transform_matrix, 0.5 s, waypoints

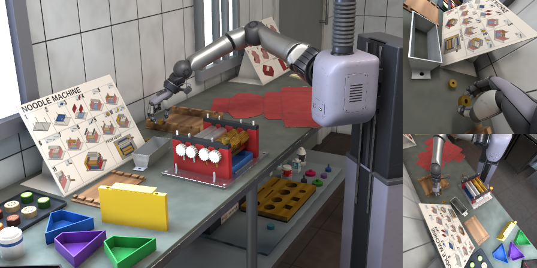R 549 -402 73, 0 0 -100, 100 -2 0, 18, tips 12 23 104, 20 54 105, 6 53 106, -8 36 47. Base. Camera 867 1461 714, -23 -91 -35, -97 26 -3
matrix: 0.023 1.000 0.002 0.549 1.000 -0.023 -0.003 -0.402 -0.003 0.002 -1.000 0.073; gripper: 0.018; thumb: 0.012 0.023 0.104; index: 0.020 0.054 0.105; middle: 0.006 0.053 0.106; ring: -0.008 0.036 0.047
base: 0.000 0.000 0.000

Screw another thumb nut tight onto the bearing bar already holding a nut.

matrix: -0.387 0.922 0.002 0.548 0.922 0.387 0.000 -0.373 -0.001 0.002 -1.000 0.172; gripper: 0.003; thumb: 0.014 0.040 0.099; index: 0.019 0.045 0.103; middle: 0.005 0.044 0.102
